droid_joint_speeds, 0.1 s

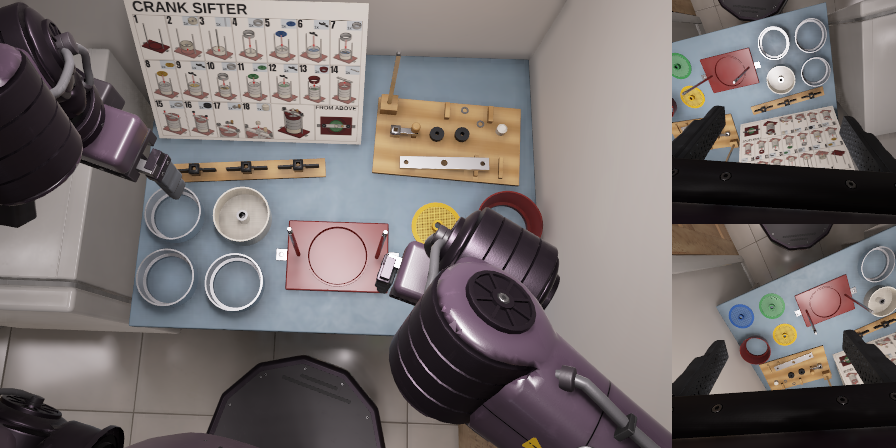R joints 153 33 -109 116 -84 53 167, 359 -114 520, 0 0 -100, 0 100 0, 110. L joints -3 146 36 113 -82 61 139, 373 242 554, 0 0 -100, 0 100 0, 110. Torso joints 906. Base. Camera 264 -37 1109, 22 9 -97, 34 -94 0

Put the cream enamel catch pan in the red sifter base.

[0.00, 0.00, 0.00, 0.00, 0.00, 0.00, 0.00, 0.00, 0.00, 0.00, 0.00, 0.00, 0.00, 0.00, 0.00, 0.00, 0.000, 0.000, 0.015, -0.06]
